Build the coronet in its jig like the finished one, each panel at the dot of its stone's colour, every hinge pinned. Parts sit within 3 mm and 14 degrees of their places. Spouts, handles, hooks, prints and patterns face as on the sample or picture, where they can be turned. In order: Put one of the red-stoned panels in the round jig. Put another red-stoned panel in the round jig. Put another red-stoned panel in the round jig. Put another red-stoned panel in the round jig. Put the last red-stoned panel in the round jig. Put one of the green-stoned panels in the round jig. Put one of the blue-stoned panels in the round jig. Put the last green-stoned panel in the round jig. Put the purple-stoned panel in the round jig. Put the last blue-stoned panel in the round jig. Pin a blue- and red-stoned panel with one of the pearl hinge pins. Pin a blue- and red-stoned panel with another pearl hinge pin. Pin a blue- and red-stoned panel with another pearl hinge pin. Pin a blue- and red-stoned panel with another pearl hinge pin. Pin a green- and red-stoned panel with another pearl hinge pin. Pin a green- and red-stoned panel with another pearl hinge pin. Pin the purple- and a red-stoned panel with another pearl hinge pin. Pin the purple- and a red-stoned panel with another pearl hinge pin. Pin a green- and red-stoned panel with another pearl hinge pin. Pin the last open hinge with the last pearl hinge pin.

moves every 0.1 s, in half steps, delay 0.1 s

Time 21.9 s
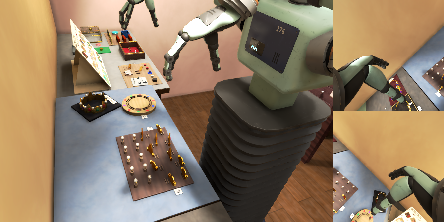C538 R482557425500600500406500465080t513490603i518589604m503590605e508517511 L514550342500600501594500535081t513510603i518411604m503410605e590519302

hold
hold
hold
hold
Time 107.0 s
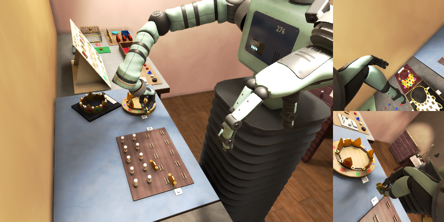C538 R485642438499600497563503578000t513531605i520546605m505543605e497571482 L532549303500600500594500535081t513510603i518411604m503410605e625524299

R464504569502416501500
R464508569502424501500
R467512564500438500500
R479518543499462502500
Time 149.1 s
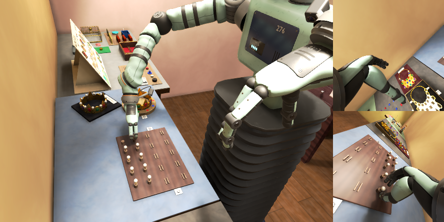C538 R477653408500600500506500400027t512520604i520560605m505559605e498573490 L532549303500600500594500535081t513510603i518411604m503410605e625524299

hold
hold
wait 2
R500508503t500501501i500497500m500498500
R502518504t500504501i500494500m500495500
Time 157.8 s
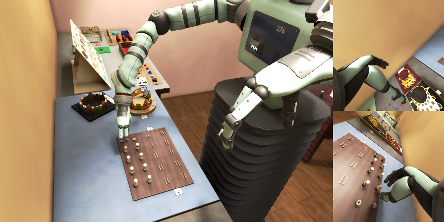C538 R471648394501600500490501401027t512520605i520559605m505559605e497570477 L532549303500600500594500535081t513510603i518411604m503410605e625524299

R499530492
R502516501
R502504504
hold
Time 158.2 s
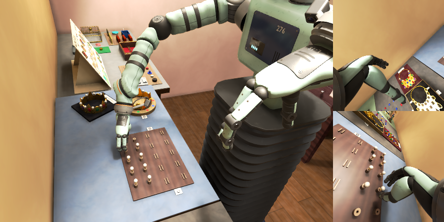C538 R470653393500600499487499401027t512520605i520559605m505559605e498573475 L532549303500600500594500535081t513510603i518411604m503410605e625524299

hold
hold
R503508503t500507500i500495500m500495500
R505518504502502501500
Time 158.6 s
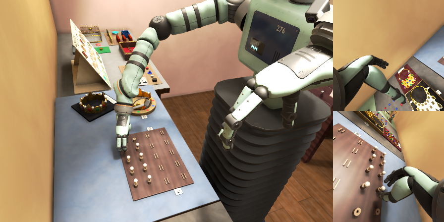C538 R471654393500600500487500401025t512521605i520558605m505558605e498574474 L532549303500600500594500535081t513510603i518411604m503410605e625524299

R505514504t500507500i500495500m500495500
R502506504500500500500t500506500i500495500m500495500
Rt500505500i500495500m500495500
Rt500504500i500495500m500495500
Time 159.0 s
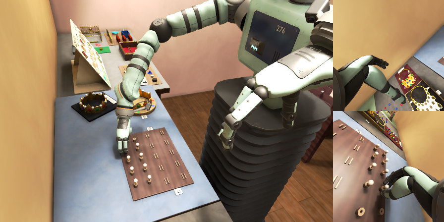C538 R471656393500600500486500401010t512529605i520552605m505552605e499576474 L532549303500600500594500535081t513510603i518411604m503410605e625524299

Rt500501500i500498500m500499500
Rt500503499i500499500m500499500
Rt500501500i500497500m500498500
Rt500503499i500498499m500499499
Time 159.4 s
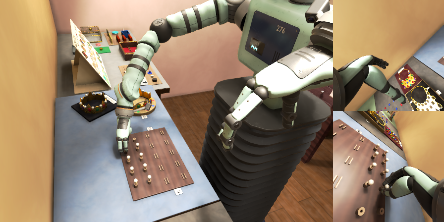C538 R471656393500600500486500401004t513532604i520549606m505549605e498576474 L532549303500600500594500535081t513510603i518411604m503410605e625524299

hold
Rm500499500
hold
R503494503
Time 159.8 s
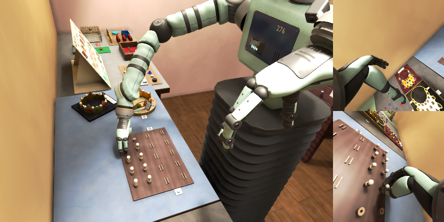C538 R471656393500600500486500401002t513533604i520548605m505548605e499576474 L532549303500600500594500535081t513510603i518411604m503410605e625524299

R503480503i499499500
R503460505500498500500
R506442524500490500500
R512434547500480500500
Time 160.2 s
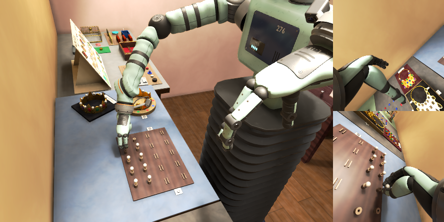C538 R471649395499600500489500401002t513533604i520548605m505548605e497570478 L532549303500600500594500535081t513510603i518411604m503410605e625524299

R519444577497462500500
R525464600497444500500
R527480613497432500500
R529488614497426500500e518512565
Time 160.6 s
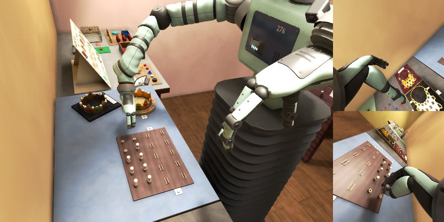C538 R476640415498600499527499404002t513533604i520548605m505548605e499570497 L532549303500600500594500535081t513510603i518411604m503410605e625524299

R529494614497420497500m500499499e515504550
R527498613497418497500e513502537
R527498613497418497500i500499500
R527498613498420499500
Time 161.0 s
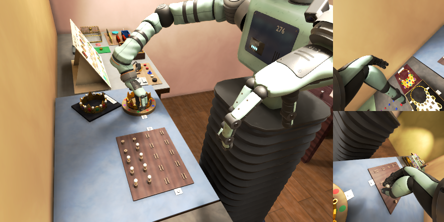C538 R482640439500600495577497436002t513533604i520548605m505547605e502570507 L532549303500600500594500535081t513510603i518411604m503410605e625524299

R529502614500426497500
R528504611500434497500
R526508599500446497500
R520514581500460497500
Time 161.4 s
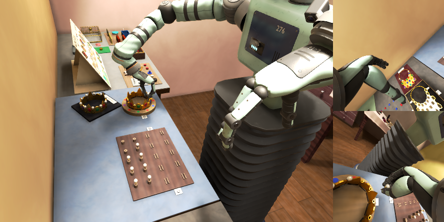C538 R488641462503600495598496480002t513533604i520548605m505547605e505568515 L532549303500600500594500535081t513510603i518411604m503410605e625524299

R514520551500478497500
R506524524501490498500
R503516508
hold
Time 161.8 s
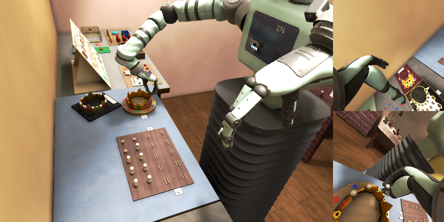C538 R489646469505600496599494491002t513533604i520548605m505547605e507570517 L532549303500600500594500535081t513510603i518411604m503410605e625524299

hold
R502496501
hold
hold
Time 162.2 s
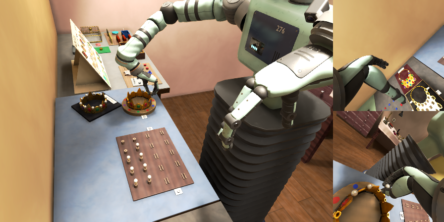C538 R489646470505600496599495491002t513533604i520548605m505547605e507570517 L532549303500600500594500535081t513510603i518411604m503410605e625524299

hold
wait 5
R502500501503500500500
R499502502507500498500
R499508502
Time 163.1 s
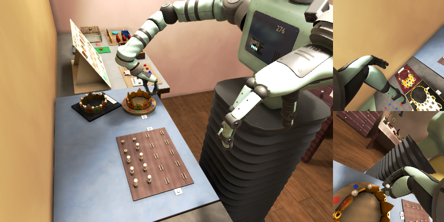C538 R489646470505600497599494491002t513533604i520548605m505547605e506570516 L532549303500600500594500535081t513510603i518411604m503410605e625524299

R502514501
R504516501
R502514501
R502506501
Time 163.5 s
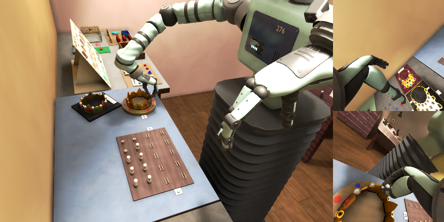C538 R489650470506600499599494490002t513533604i520548605m505547605e506573514 L532549303500600500594500535081t513510603i518411604m503410605e625524299

R502500501
hold
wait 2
R503500500
R502502501t500501500i500499500
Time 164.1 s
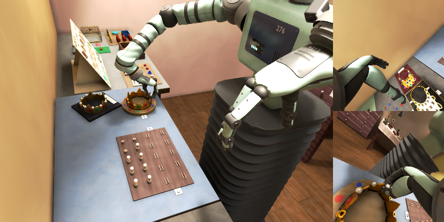C538 R489650470506600499599494490002t513533604i520548605m505547605e506573514 L532549303500600500594500535081t513510603i518411604m503410605e625524299

Rt500499500i500501500m500501500
Rt500498500i500502500m500502500
Rt500497500i500503500m500503500
Rt500496500i500504500m500504500
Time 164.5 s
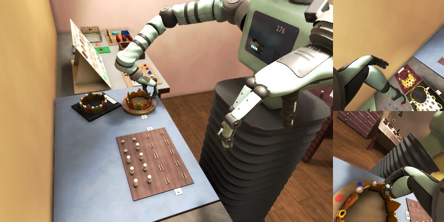C538 R489651470506600499599494491004t512532604i520549605m505549605e506573514 L532549303500600500594500535081t513510603i518411604m503410605e625524299

Rt500490500i500508500m500509500
Rt500490500i500508500
Rt500492500m500506500
Ri500503500m500503501
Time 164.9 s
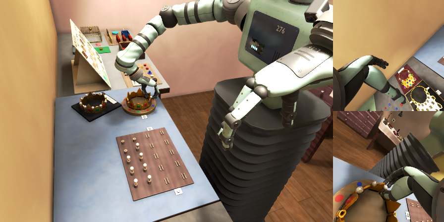C538 R489651470506600499599494490022t512523604i520557605m505557605e506573514 L532549303500600500594500535081t513510603i518411604m503410605e625524299

hold
hold
R501482498e496482502
R502466491500502500500
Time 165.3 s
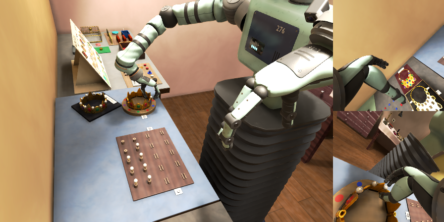C538 R489650469506600499599494491026t512520604i520559605m505559606e506572514 L532549303500600500594500535081t513510603i518411604m503410605e625524299

R499462465502516501500
R495468438502532501500
R494476415500550500500
R491484403500562503500
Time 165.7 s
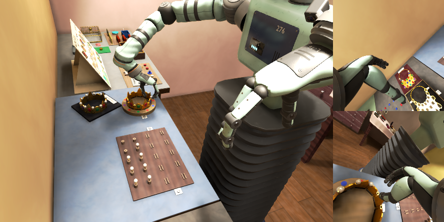C538 R488643457505600499595495468026t512520604i520559605m505559606e504569512 L532549303500600500594500535081t513510603i518411604m503410605e625524299

R491490397500572503500
R491494397500578503500
R492498398500580503500e496502486
R492498398500582503500
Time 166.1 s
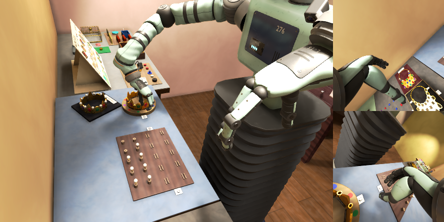C538 R485642434502600499562498422026t512520604i520559605m505559606e502571508 L532549303500600500594500535081t513510603i518411604m503410605e625524299

R491498397500582503500
R491502397502580504500
R491508397502574504500
R491514403499564502500
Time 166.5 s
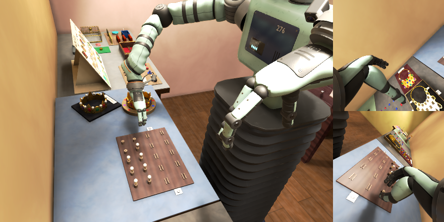C538 R482644411500600501507501400026t512520604i520559605m505559606e498568496 L532549303500600500594500535081t513510603i518411604m503410605e625524299

R494524418499548502500
R495532441499534502500
R498532469499518502500
R499528489
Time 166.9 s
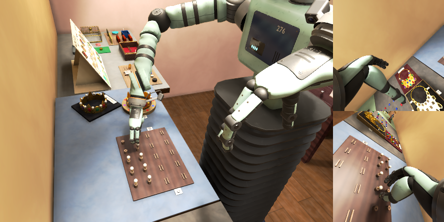C538 R481650397501600500481501402026t512520604i520559605m505559606e497571483 L532550302500600500594500535081t513510603i518411604m503410605e625524299

R500516500
R500504503500502503500
hold
hold
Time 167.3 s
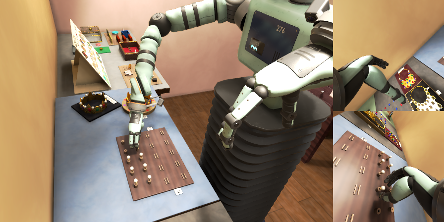C538 R481653397500600500480500402026t512520604i520559605m505559606e497573482 L532549303500600500594500535081t513510603i518411604m503410605e625524299

hold
hold
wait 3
R502498504
hold
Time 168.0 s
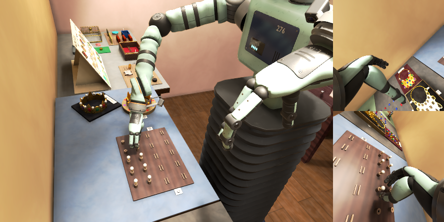C538 R481653397500600500480500402026t512520604i520559605m505559606e497573482 L532549303500600500594500535081t513510603i518411604m503410605e625524299

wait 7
R503508503t500504500i500495500m500494500
R504516501498498499500
R504512501t500504501i500495500m500494500
R502506501t500503501i500495500m500494500
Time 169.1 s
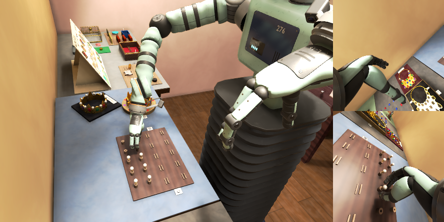C538 R481655397500600500481500402019t512523604i520555605m505554606e498575482 L532549303500600500594500535081t513510603i518411604m503410605e625524299

Rt500504500i500495500m500494500
Rt500506500i500495500m500495500
Rt500506500i500495500
Rt500502499i500499499m500498499
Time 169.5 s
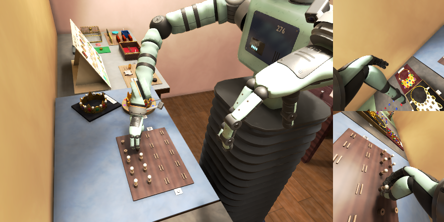C538 R481656397500600500481500402008t513528605i520549606m505548606e498575481 L532549303500600500594500535081t513510603i518411604m503410605e625524299

Rt500503499i500498499m500498499
Rt500502500i500499500m500499500
Rt500502500m500499500
hold
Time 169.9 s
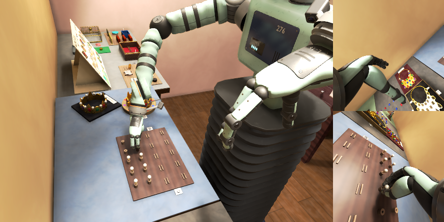C538 R481656397500600500481500402003t513531605i520548605m505546605e498575481 L532549303500600500594500535081t513510603i518411604m503410605e625524299

Rt500502499m500498499
R503494503i500498499
R503480503m500499500e494484500
R502460507
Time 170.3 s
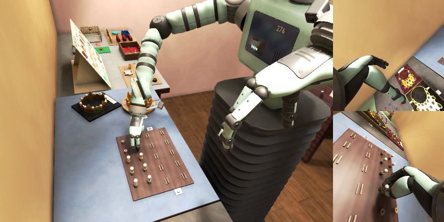C538 R481655397500600500481500402002t513532604i520547605m505545605e498573482 L532549303500600500594500535081t513510603i518411604m503410605e625524299

R503442524499492502500
R505434546499480502500
R507448577500464500500
R509466603500448500500
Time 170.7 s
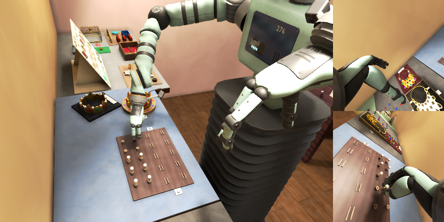C538 R482644404499600499491499400002t512532604i520547605m505545605e496563492 L532549303500600500594500535081t513510603i518411604m503410605e625524299

R510480614497436500500
R512488615496428499500t501502500
R512494615496424499500
R512498615496424499500
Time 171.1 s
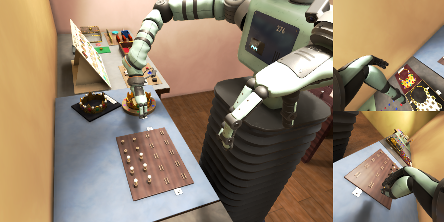C538 R484640428499600497539498408002t513532604i520547605m505545605e502567510 L532549303500600500594500535081t513510603i518411604m503410605e625524299

R510502614496430499500
R509504613497436497500i499499500
R509508600498448496500t500501499
R509514582500462497500e508496515
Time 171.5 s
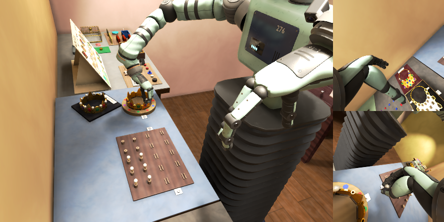C538 R486641452502600494578495438002t513532604i520547605m505545605e507568518 L532549303500600500594500535081t513510603i518411604m503410605e625524299

R505520552500478500500i500499500
R503524524t500501500
R502516510
hold
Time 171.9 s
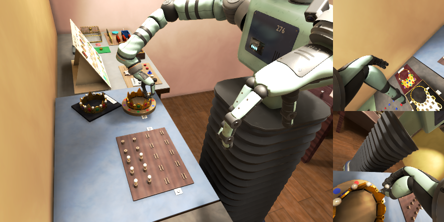C538 R487646462503600494586494449002t513531604i520547606m505545605e508569519 L532549303500600500594500535081t513510603i518411604m503410605e625524299

hold
hold
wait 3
R501498498
hold
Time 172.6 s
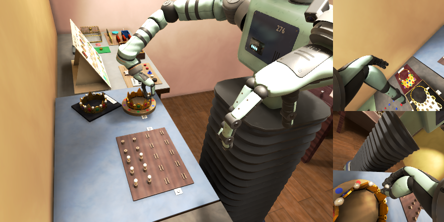C538 R487646462503600494586494449002t513532604i520547606m505545605e508569519 L532549303500600500594500535081t513510603i518411604m503410605e625524299

hold
hold
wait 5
R502500501504500495500
R503502500505500491500
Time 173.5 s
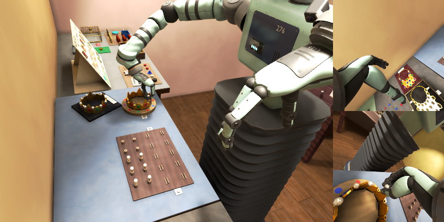C538 R487646461505600495586494449002t513532604i520547606m505545605e507569518 L532549303500600500594500535081t513510603i518411604m503410605e625524299

R501506498
R503512500501500498500
R502516501
R502516501
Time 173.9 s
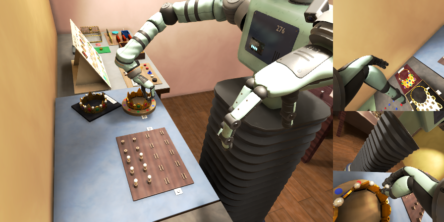C538 R487649461507600497586492449002t513532604i520547606m505545605e507571516 L532549303500600500594500535081t513510603i518411604m503410605e625524299

R503510500
hold
hold
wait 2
R502500501t500501500
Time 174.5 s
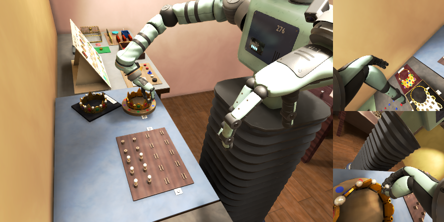C538 R487651461507600497586492449002t513532604i520547606m505545605e507572515 L532549303500600500594500535081t513510603i518411604m503410605e625524299

Rt500499500i500499500
R502500501i500501500m500501500
Rt500498500i500502500m500502500
Rt500498500i500503500m500503500
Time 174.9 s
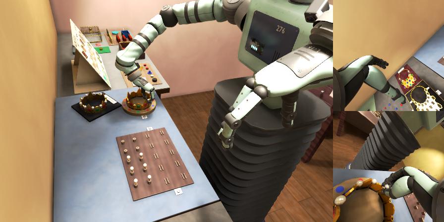C538 R487651461507600497586492449003t513531604i520547606m505546605e507573515 L532549303500600500594500535081t513510603i518411604m503410605e625524299

Rt500497500i500504500m500504500
Rt500492500i500508500m500510500
Rt500491500i500510500m500511500
Ri500507500
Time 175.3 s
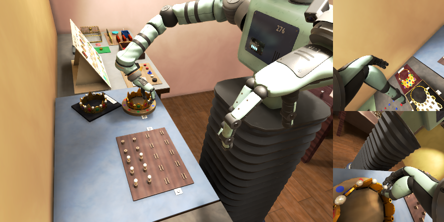C538 R487651461507600497586492449015t512525604i520554606m506553605e507573515 L532549303500600500594500535081t513510603i518411604m503410605e625524299

hold
hold
hold
R502478501
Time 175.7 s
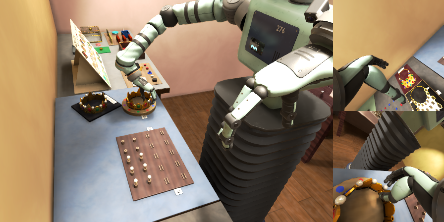C538 R487651461507600497586492449026t512520604i520559606m506559605e507573515 L532549303500600500594500535081t513510603i518411604m503410605e625524299

R501460493500504500500
R497458466500516500500
R492464435500532500500
R489478409502548501500e485494477
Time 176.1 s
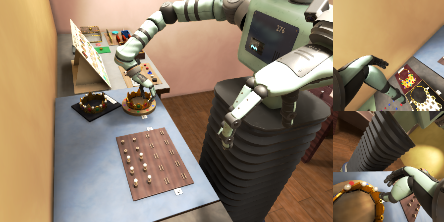C538 R486644454507600496578492438026t512520604i520559606m506559605e506569515 L532549303500600500594500535081t513510603i518411604m503410605e625524299

R486490393502558504500e485498471
R487496389502566504500e485506466
R487496389500572503500e485498466
R486498388503576503500
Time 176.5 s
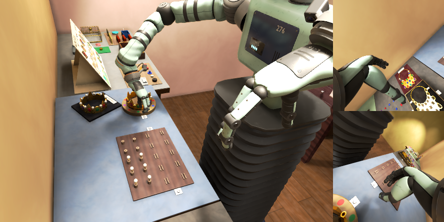C538 R482643429503600497540496409026t512520604i520559606m505559605e502569508 L532549303500600500594500535081t513510603i518411604m503410605e625524299

R487498389503576503500
R490498402500566503500
R491498418500554503500e470434406
R492498427502548501500e479448405
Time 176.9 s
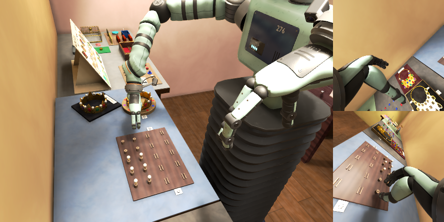C538 R479643408501600498492499400026t512520604i520559606m505559605e495559490 L532549303500600500594500535081t513510603i518411604m503410605e625524299

R489502414502550501500
R488510400502556501500
R486520409500552503500
R489530427500540503500
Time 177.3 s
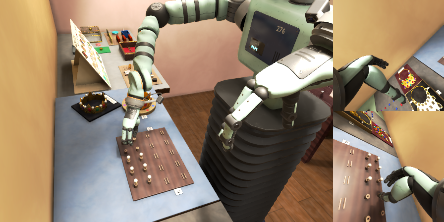C538 R476646388501600500455500411026t512520604i520559606m505559605e496566473 L532549303500600500594500535081t513510603i518411604m503410605e625524299

R494534455500522503500
R497532482499508502500
R500520497
hold
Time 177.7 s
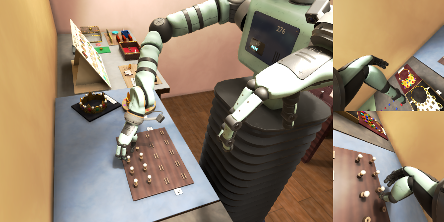C538 R475653381500600500447500415026t512520604i520559606m505559605e499574466 L532549303500600500594500535081t513510603i518411604m503410605e625524299

hold
hold
hold
R500508503t500502500i500497500m500498500
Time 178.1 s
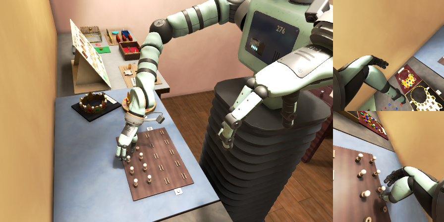C538 R475653381500600500447500415026t512520604i520559606m505559605e499574466 L532549303500600500594500535081t513510603i518411604m503410605e625524299

R500518503502502501500t500505500i500494500m500495500
R503516503i500494500m500495500
R503506503500500500500t500505500i500494500m500495500
R500500503t500504500i500494500m500495500
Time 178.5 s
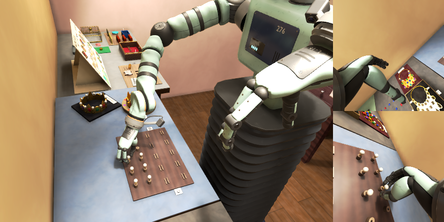C538 R475656381500600500446500416016t512525604i520553606m505554605e500576465 L532549303500600500594500535081t513510603i518411604m503410605e625524299

Rt500504500i500494500m500495500
Rt500504500m500495500
Rt500504500m500496500
Rt500502499i499498499m500499499
